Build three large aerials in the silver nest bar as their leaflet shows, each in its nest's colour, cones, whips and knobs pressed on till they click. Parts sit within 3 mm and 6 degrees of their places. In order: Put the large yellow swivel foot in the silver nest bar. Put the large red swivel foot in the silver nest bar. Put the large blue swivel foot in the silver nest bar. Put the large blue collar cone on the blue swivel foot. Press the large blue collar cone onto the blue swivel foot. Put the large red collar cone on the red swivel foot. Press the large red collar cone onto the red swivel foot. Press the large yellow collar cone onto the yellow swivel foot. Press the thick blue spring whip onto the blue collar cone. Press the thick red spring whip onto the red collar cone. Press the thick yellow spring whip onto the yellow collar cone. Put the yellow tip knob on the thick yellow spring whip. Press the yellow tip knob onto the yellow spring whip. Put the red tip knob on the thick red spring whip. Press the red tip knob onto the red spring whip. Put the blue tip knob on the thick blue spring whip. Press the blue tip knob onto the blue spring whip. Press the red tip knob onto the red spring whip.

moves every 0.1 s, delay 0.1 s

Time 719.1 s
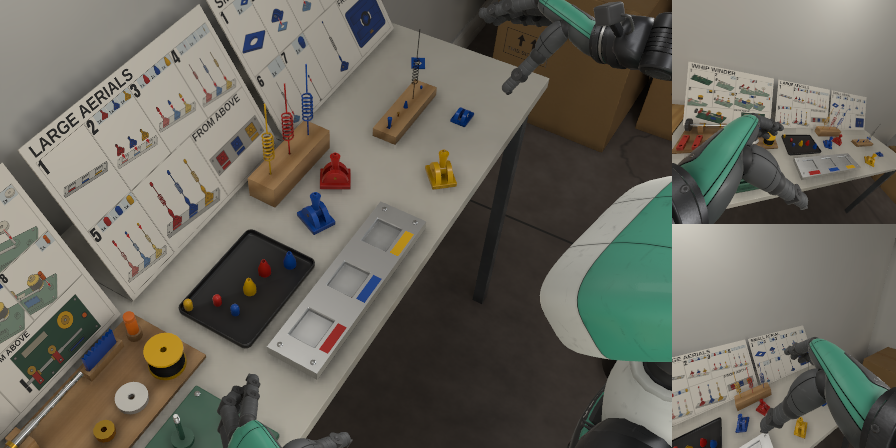C549 R555671476425565509483468593096t515488623i521606624m504606625r487607622l472604602e650711469 L488701355530557576587516453096t515512623i521394624m504394625r487393622l472396602e522754277

hold
R501496499e506493498 L501496500
R502489499e514481495 L501489499e502489496
R503480498501500501500e518469492 L502480498501500501500e505479494
R503473498e520461490 L502475498e505473493
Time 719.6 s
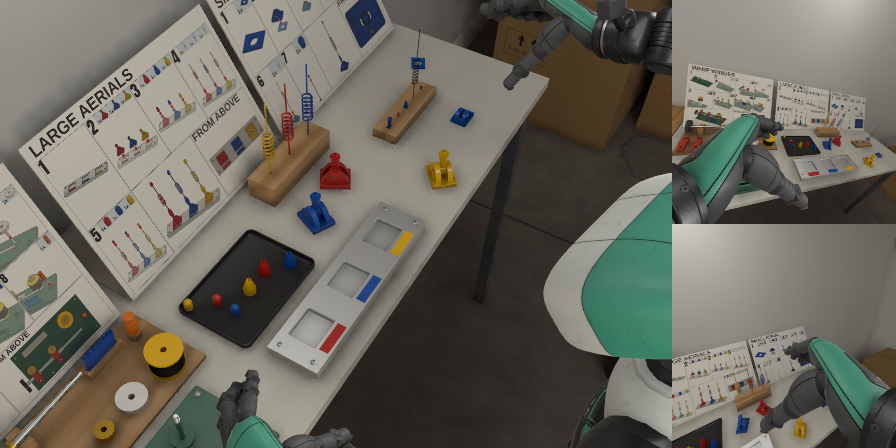C549 R555668475425565509483468593096t515488623i521606624m504606625r487607622l472604602e652708468 L488698355530557576587516453096t515512623i521394624m504394625r487393622l472396602e522752276

R502471499e521455489 L502472499e502470493
R500475500e518458490 L500475500e502472494
R499480500e513466492 L499480501e505475496
R499482501e511469493 L499482500e506477496
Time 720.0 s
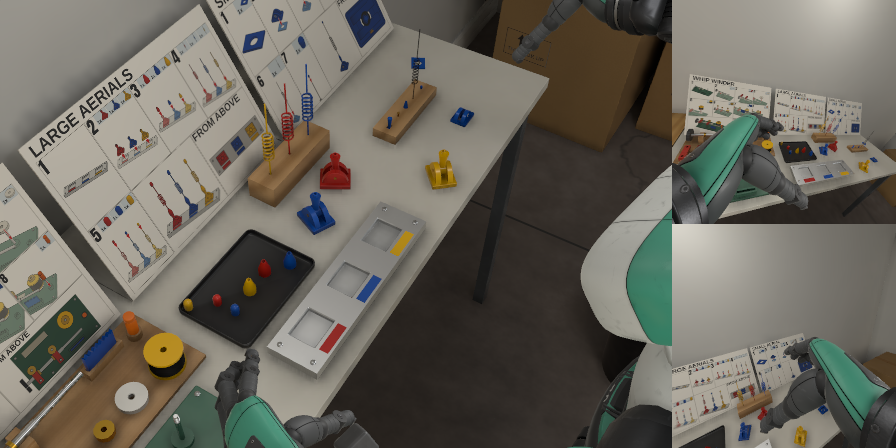C549 R556656475424565509483467593096t515488623i521606624m504606625r487607622l472604602e662686462 L488686354530556577587517454096t515512623i521394624m504394625r487393622l472396602e524737273

R499481501e512467492 L500482500e505477496
R499482500e512465491 L500482500e504477496
R499484500e512465491 L499483501e505478496
R499489501499500499500e506476495 L499489501499500499500e508481497
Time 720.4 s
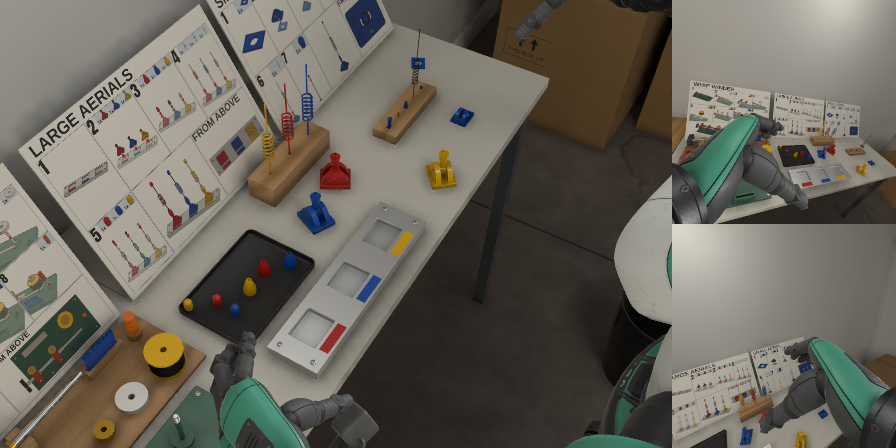C549 R555648475424565509483467593096t515488623i521606624m504606625r487607622l472604602e667672459 L488678355530557577587517453096t515512623i521394624m504394625r487393622l472396602e526728271

R498496502e501490499 L499496501e508489498
Re499498500 Le504496499
R499503501
L499499500
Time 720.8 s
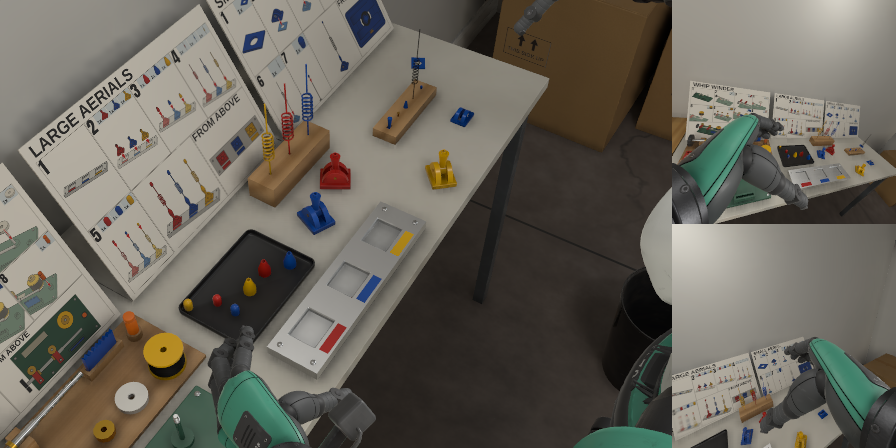C549 R555648476425566509483468593096t515488623i521606624m504606625r487607622l472604602e668670459 L488678355531557576587516453096t515512623i521394624m504394625r487393622l472396602e528725271

hold
hold
B499495506
B498486516
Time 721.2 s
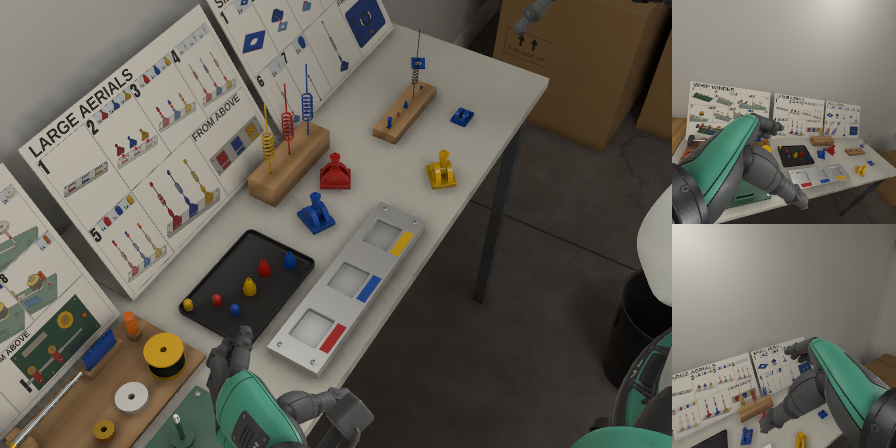C549 R554647475425566508482468593096t515488623i521606624m504606625r487607622l472604602e667670460 L488678354530557577587516454096t515512623i521394624m504394625r487393622l472396602e529725271

B497476527
B495468537
B494460546
B494454552
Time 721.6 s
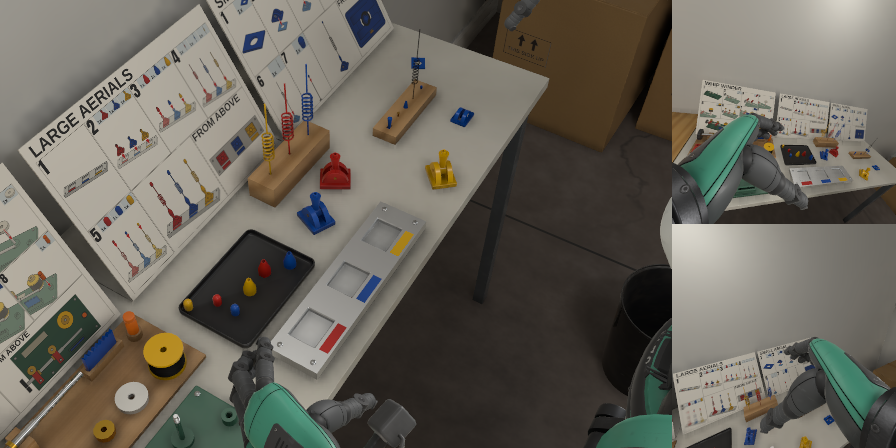C549 R551647478425566502475468591096t515488623i521606624m504606625r487607622l472604602e665670469 L495678352524557579591516461096t515512623i521394624m504394625r487393622l472396602e540725272

B495450557
B494448560
B494448559
B494450556
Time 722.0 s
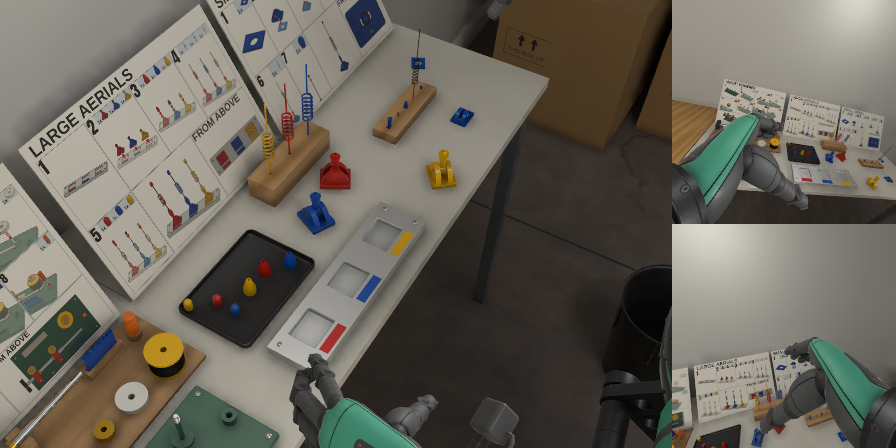C549 R543647484425566488458468585096t515488623i521606624m504606625r487607622l472604602e655670499 L511677349508557582597516479096t515512623i521394624m504394625r487393622l472396602e573725280

B495455551
B495462544
B496470535
B497478525
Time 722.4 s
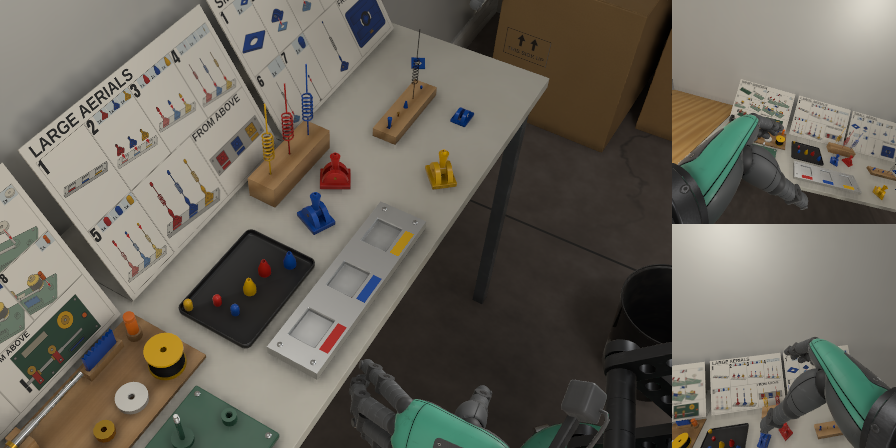C549 R536648487428565478447468579096t515488623i521606624m504606625r487607622l472604602e646670516 L523677350497557582598516492096t515512623i521394624m504394625r487393622l472396602e593725288

B498488513
hold
hold
hold
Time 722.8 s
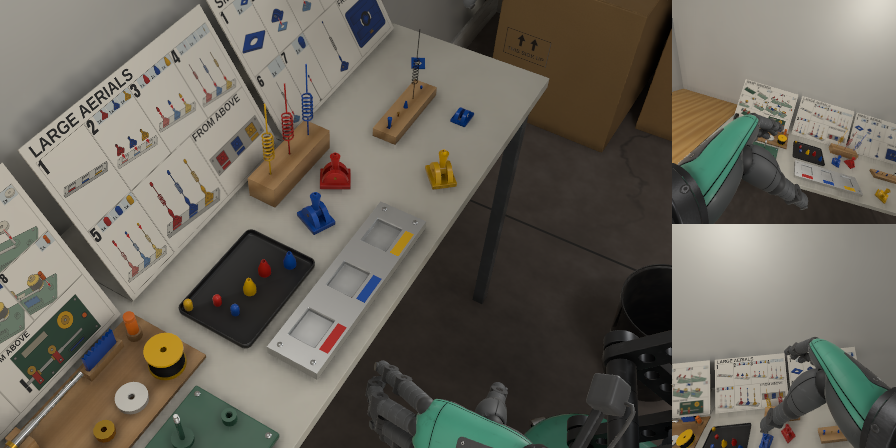C549 R535647487428565476445468577096t515488623i521606624m504606625r487607622l472604602e644670519 L525677349496557582599516494096t515512623i521394624m504394625r487393622l472396602e596725290

hold
hold
hold
R500500498499500500500
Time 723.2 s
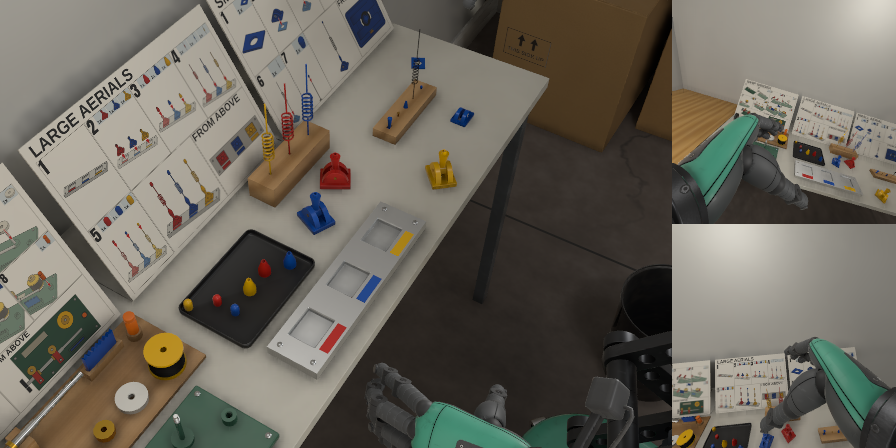C549 R535647487428565476445468577096t515488623i521606624m504606625r487607622l472604602e644670519 L525677350496557582599516494096t515512623i521394624m504394625r487393622l472396602e596725290

R498502495496499500500
R496505491491498500500
R495508488486497500500
R494509483481496501500
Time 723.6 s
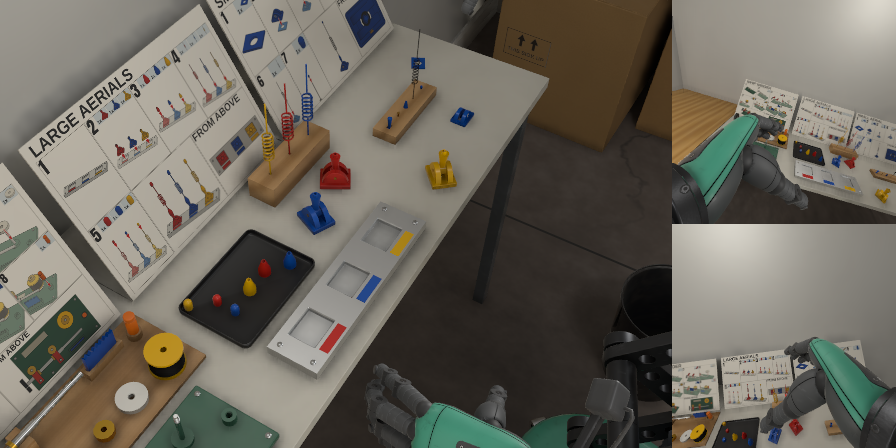C549 R534649483429562467443477579096t515488623i521606624m504606625r487607622l472604602e644669519 L525677349496557582599516494096t515512623i521394624m504394625r487393622l472396602e596725290

R493511479476496500500e493509501
R492512475471495499500e497506500
R493511472467495498500
R494512470462496496500e495508500
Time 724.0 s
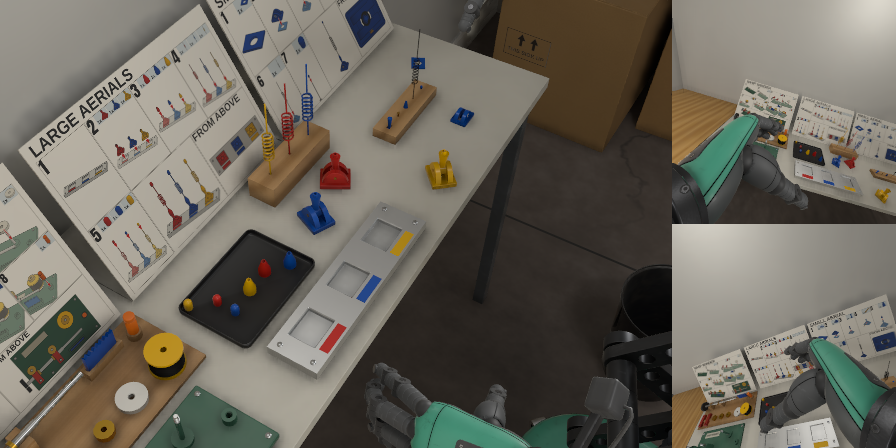C549 R531654472433544440438511578096t515488623i521606624m504606625r487607622l472604602e642674519 L525677349496557582599516494096t515512623i521394624m504394625r487393622l472396602e596725290

R495510468457497493500e495506500
R495509468453497491500e495509500
R496507468449498488500e494512500
R496507469446499484500e493513500
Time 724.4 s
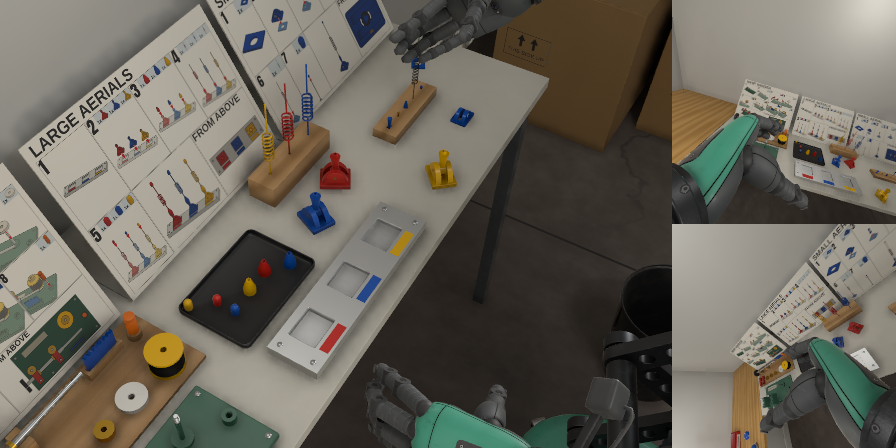C549 R529656458439504421441564549096t515488623i521606624m504606625r487607622l472604602e639677519 L525677349496557582599516494096t515512623i521394624m504394625r487393622l472396602e596725290

R496505471443499480500e491513499
R496504474440500476500e493513499
R496504478439501472500e495513499
R496505481438500468500e493514498
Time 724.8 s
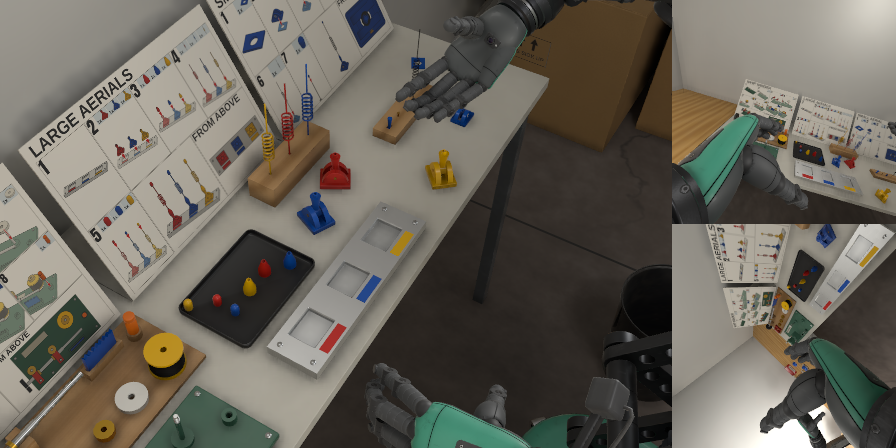C549 R527657447431462438470593477096t515488623i521606624m504606625r487607622l472604602e636683519 L525677349496557582599516494096t515512623i521394624m504394625r487393622l472396602e596725290

R494507484437500465500e493515498
R492509487436500462500e492516497
R492512489436499459500e493516496
R491515491437498457500
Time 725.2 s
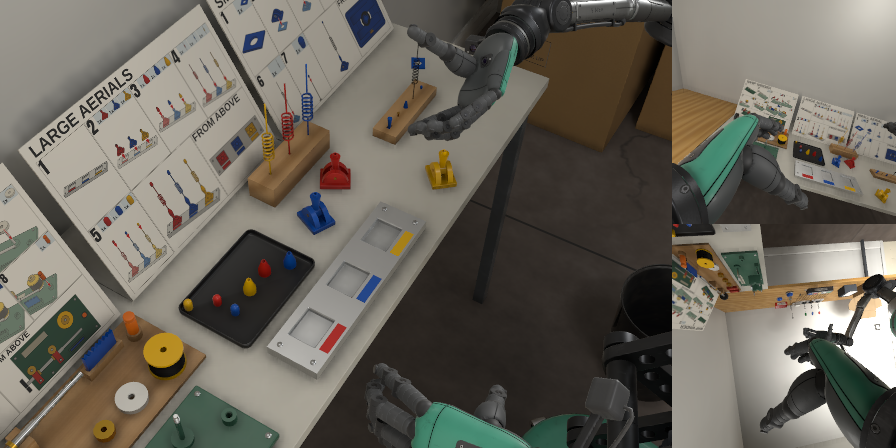C549 R523661443409467475511539409096t515488623i521606624m504606625r487607622l472604602e633689518 L524677349496557582599516494096t515512623i521394624m504394625r487393622l472396602e596725290

R491517492438497456500
R491520492439497456500
R490523493440497456500
R490525493442497456500
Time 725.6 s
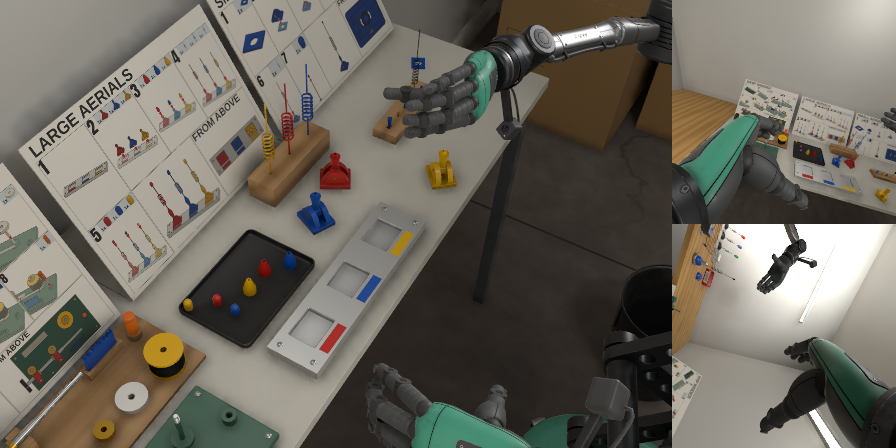C549 R519671440403514481509445417096t515488623i521606624m504606625r487607622l472604602e630695516 L525677349496557582599516494096t515512623i521394624m504394625r487393622l472396602e596725290

R491526493444498457500
R493527493446499459500e495513495
R494529493449500461500e496512495
R494529493452501463500e496511495
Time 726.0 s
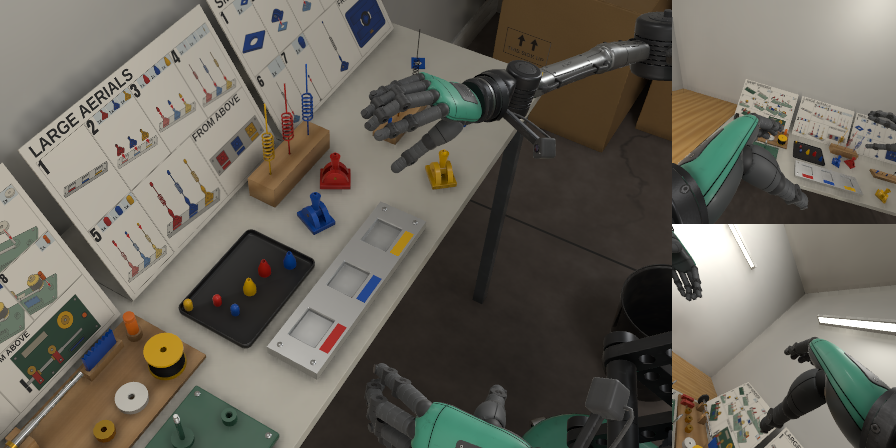C549 R516684437423543454461410480096t515488623i521606624m504606625r487607622l472604602e628701513 L525677349496557582599516494096t515512623i521394624m504394625r487393622l472396602e596725290

R495529493455502465500e496510495
R496530494459503467500e497509495
R498529494463503470500e497508496
R499527495468504473500e497506496
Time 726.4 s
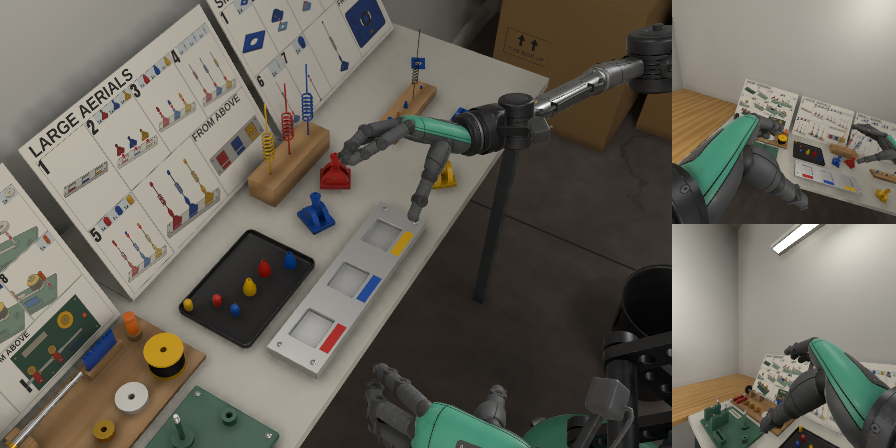C549 R515696433442540429424443530096t515488623i521606624m504606625r487607622l472604602e627705511 L525677349496557582599516494096t515512623i521394624m504394625r487393622l472396602e596725290

R500525494472504475500e497506497
R501522495476504479500e497505496
R501520495481504482500e498504497
R501516496485504486500e498503498
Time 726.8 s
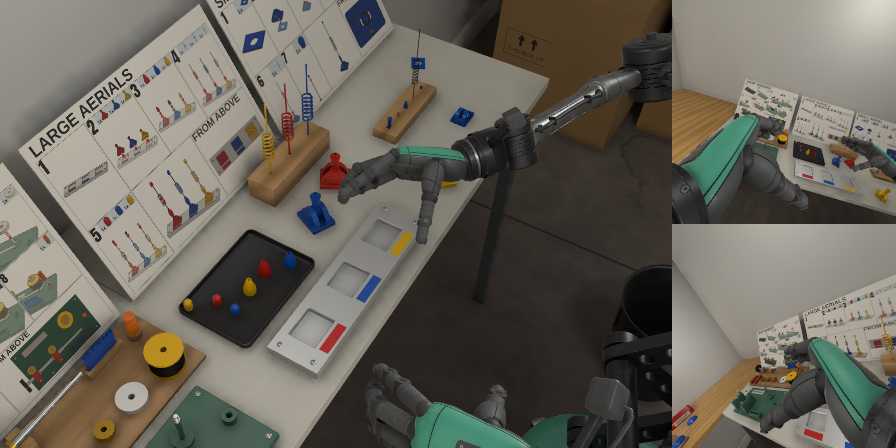C549 R515706430449530419414484549096t515488623i521606624m504606625r487607622l472604602e626708510 L525677349496557582599516494096t515512623i521394624m504394625r487393622l472396602e596725290

R502512497489503489500
R501508499493502493500
R501503499
R500501500500500499500
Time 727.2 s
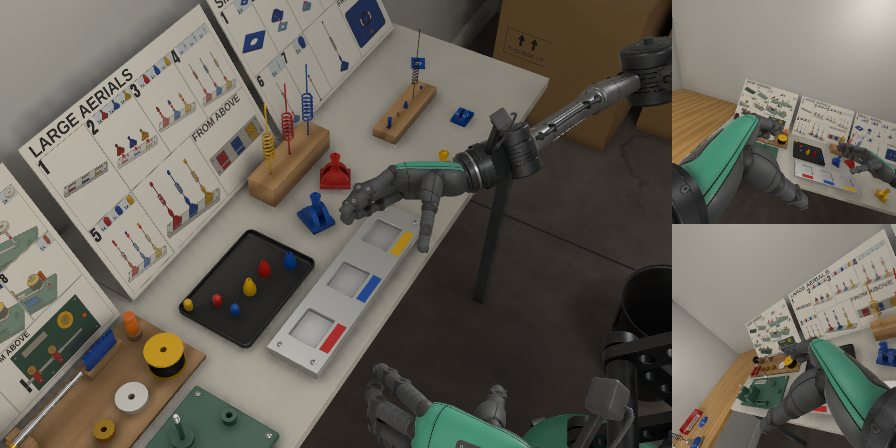C549 R515710430449526418415500552096t515488623i521606624m504606625r487607622l472604602e626709509 L525677349496557582599516494096t515512623i521394624m504394625r487393622l472396602e596725290

hold
R500499500500500500500
hold
Re502505497
Re505516491
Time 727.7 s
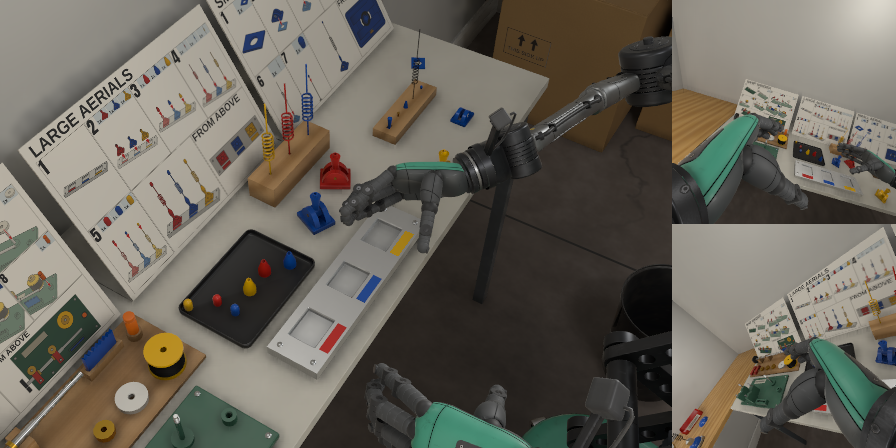C549 R515710430449526418415500552096t515488623i521606624m504606625r487607622l472604602e626709509 L525677349496557582599516494096t515512623i521394624m504394625r487393622l472396602e596725290

Re508526484
Re508530479
Re508531476
Re508532472
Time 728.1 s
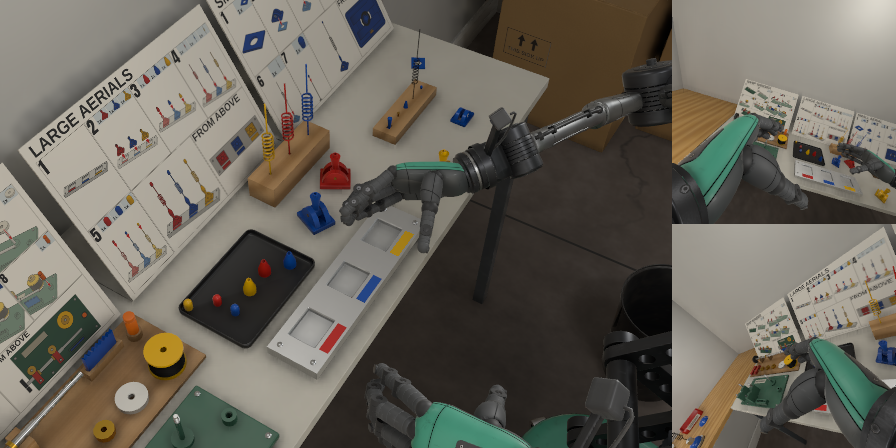C549 R515710429450526418415500552096t515488623i521606624m504606625r487607622l472604602e629721501 L525677349496557582599516494096t515512623i521394624m504394625r487393622l472396602e596725290

R500499500e507532468
Re506531464
Re506530460
Re504528455
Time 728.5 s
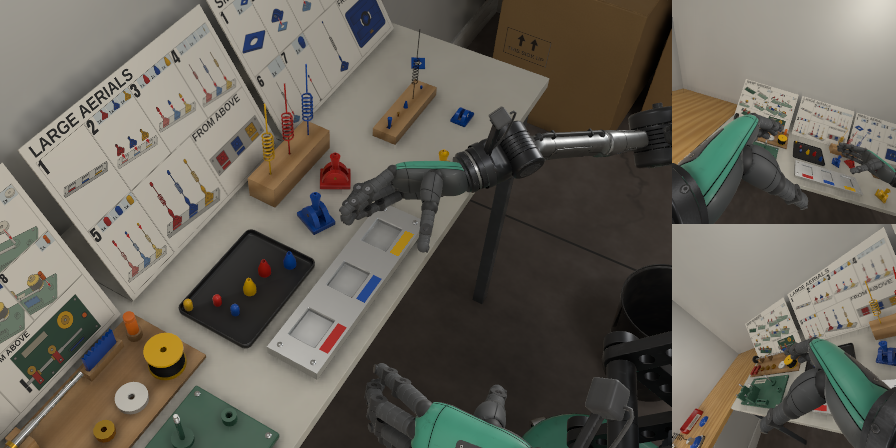C549 R516710430450526418415500552096t515488623i521606624m504606625r487607622l472604602e632734486 L525677349496557582599516494096t515512623i521394624m504394625r487393622l472396602e596725290

Re503526451
R499499500e501522449
R499499500e500513464
Re500505485
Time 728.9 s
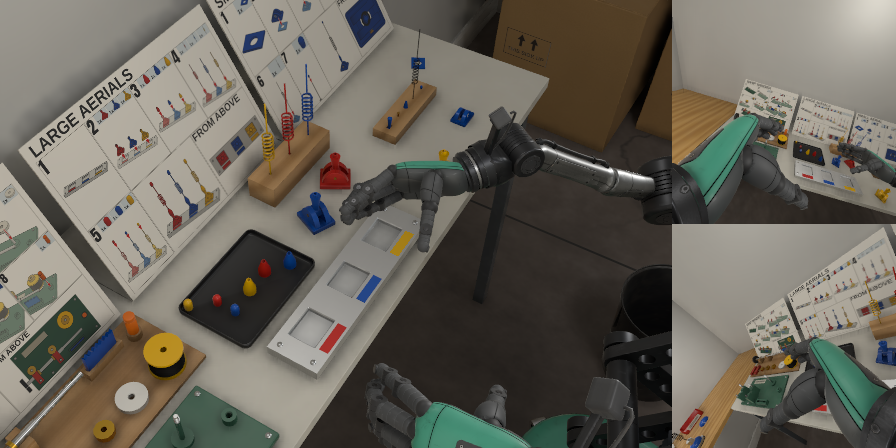C549 R515710430450526417415500552096t515488623i521606624m504606625r487607622l472604602e633742468 L525677349496557582599516494096t515512623i521394624m504394625r487393622l472396602e596725290

hold
hold
hold
hold
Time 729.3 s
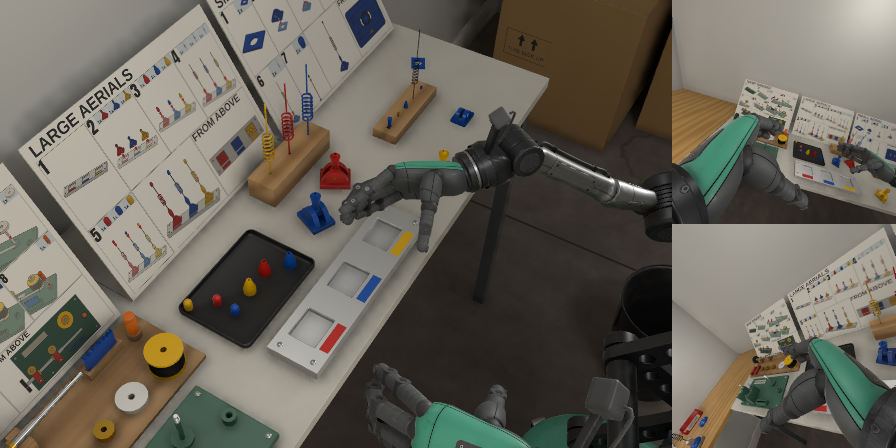C549 R515710430450526418415500552096t515488623i521606624m504606625r487607622l472604602e633742467 L525677349496557582599516494096t515512623i521394624m504394625r487393622l472396602e596725290

Ri499500500m500490500r500497501
Ri497500500m500466493r500476499l501488505
Ri495500500m501445471r501442481l504457504
Ri495500500m502451457r502440455l507437480
Rm502473462r503462450l506450456
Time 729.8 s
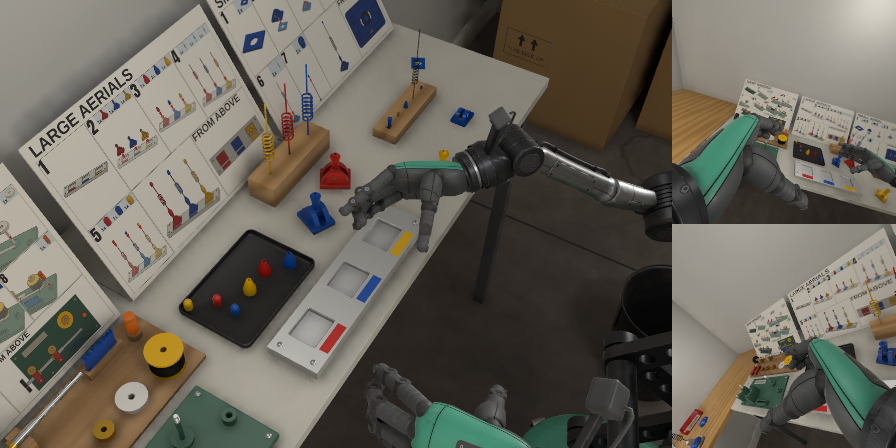C549 R515710429450526418415500552079t515488623i517605624m505559608r488562613l474574609e633742467 L525677349496557582599516494096t515512623i521394624m504394625r487393622l472396602e596725290

Rm501492480r501490465l503479459
Rm500498493r501500486l500498477
Rm500500495l500501494
Rm500500496r500500498l501499497
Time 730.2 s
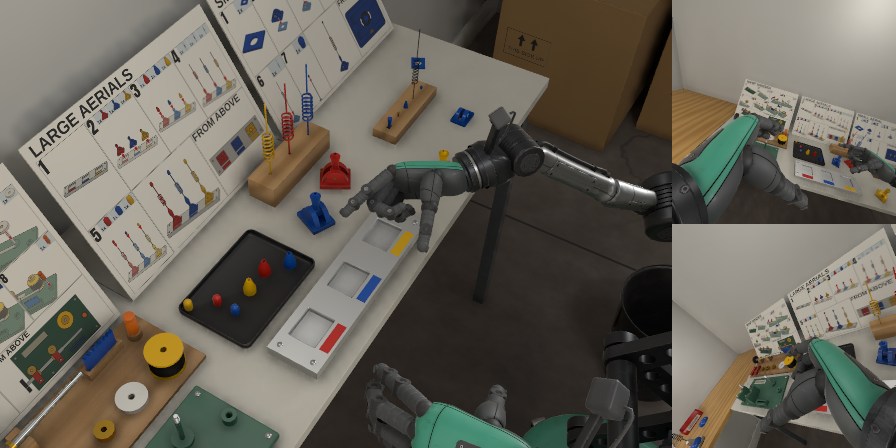C549 R515710429450526418415500552072t515488623i515605624m506543578r490540568l478538563e633742467 L525677349496557582599516494096t515512623i521394624m504394625r487393622l472396602e596725290

R501500501l501500498
R503504509
R507508519
R511514530l500500499
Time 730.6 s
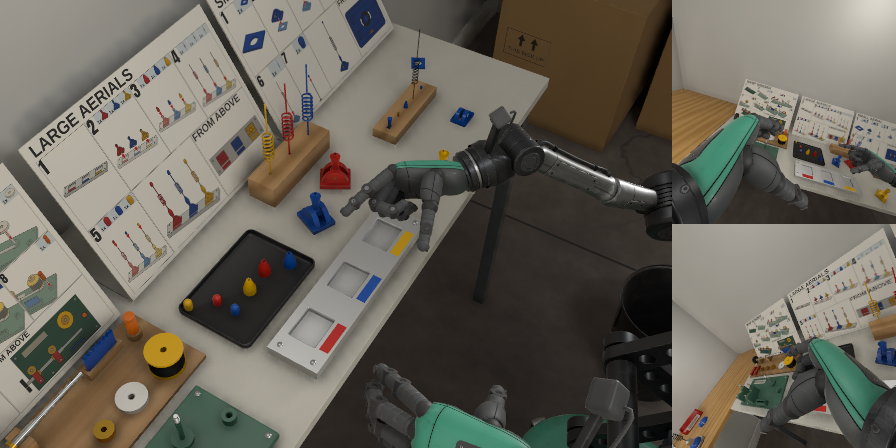C549 R516711432450526418415500552072t515488623i515605624m506543575r490540566l479538561e636742470 L524677349496557582599516494096t515512623i521394624m504394625r487393622l472396602e596725290

R515518539t500502501i500492502l500501499
R517520545501501500500t500507502i500487502
R518520547502502499500t500512501i500484501
R519520547505503496500t500513501i500488500
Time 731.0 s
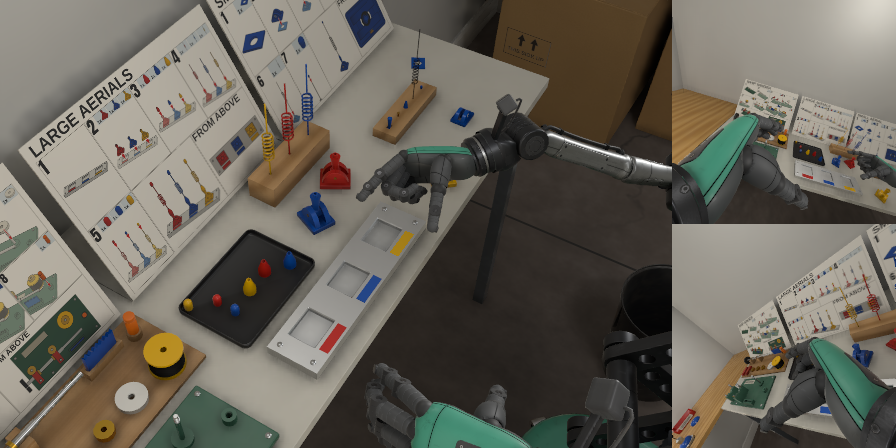C549 R522718449449527418415500553063t515492624i515595626m506543575r490540566l479539560e649735481 L525677349496557582599516494096t515512623i521394624m504394625r487393622l472396602e596725290

R520520546509504494500i500490500
R521519545511506492500i500488500
R521519544512507491500i500488500
R521518544513507490500t500502498i500489500
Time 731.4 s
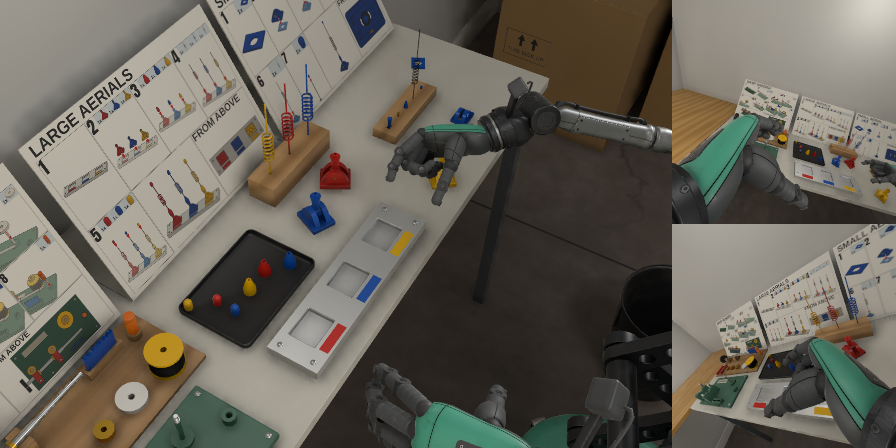C549 R531727469447542426419500559043t515504626i515580626m506543575r490540566l479539560e660728488 L525677349496557582599516494096t515512623i521394624m504394625r487393622l472396602e596725290

R522518544513508489500t500507499i500495500
R522518544513508489500t500510500i500494500
R523518543513508488500t500512500i500495500
R523519544512508488500t500512500
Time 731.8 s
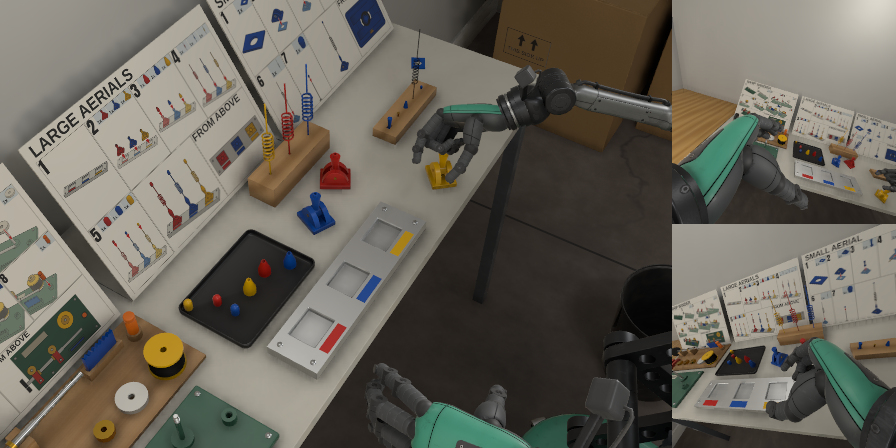C549 R540735488447562442426500567031t515511625i515571626m506543575r490540566l479539560e668722490 L525677349496557582599516494096t515512623i521394624m504394625r487393622l472396602e596725290

R522519544511507488500t500511500
R521519542510506490500t500502500i500495499
R519517539508506491500t501515497i502482495m500500498r500500498l500500498
R515515530506504493500t500503500i499500500m500501500r500500499l500500499
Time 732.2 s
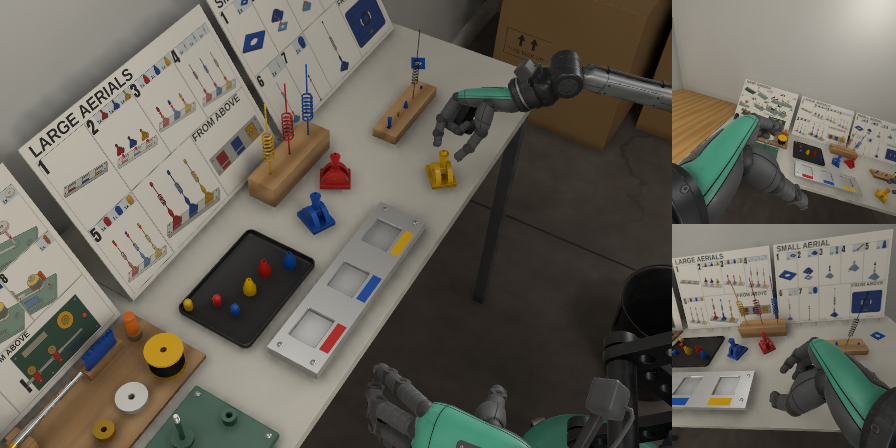C549 R549744506453577458433500574018t515522625i516566625m506543575r490540566l479539560e671719491 L525677349496557582599516494096t515512623i521394624m504394625r487393622l472396602e596725290

R509511520504502496500t500509498i500496499m500500499
R505507511t499497501i499510502m500500501r500500501l500500501
hold
R501500501
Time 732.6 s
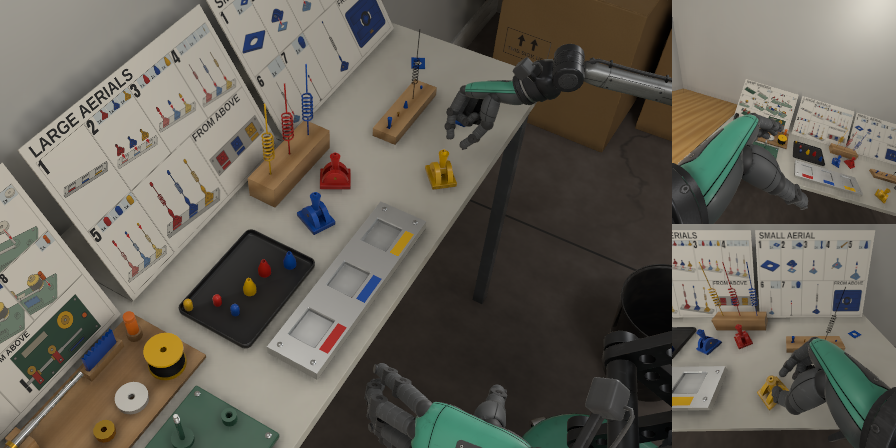C549 R553748514456581462435500576008t515529623i516561624m506544574r490540565l478539559e672718491 L525677349496557582599516494096t515512623i521394624m504394625r487393622l472396602e596725290

hold
hold
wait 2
R495507498
R491514497
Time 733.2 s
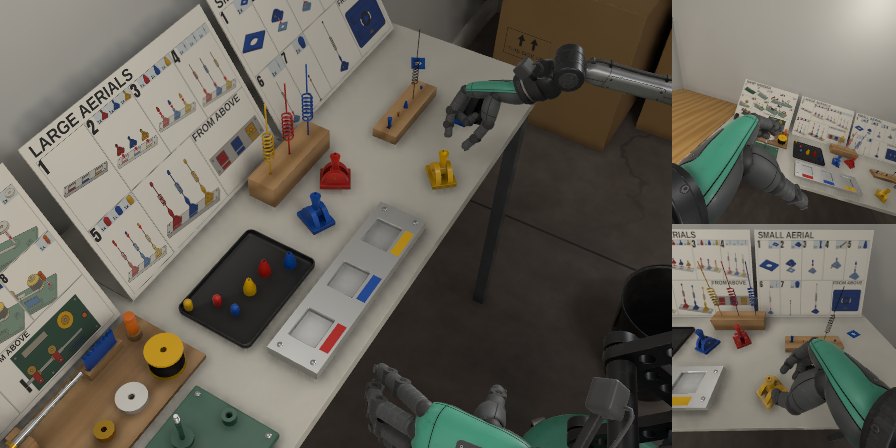C549 R553748514456582463435500576015t515526624i516567625m506543574r490540566l478539560e672718491 L525677349496557582599516494096t515512623i521394624m504394625r487393622l472396602e596725290

R489516496500501499500
R490515496t500503500i499498500
R492513495t500505500i499496500
R494511495t500505500i500496500
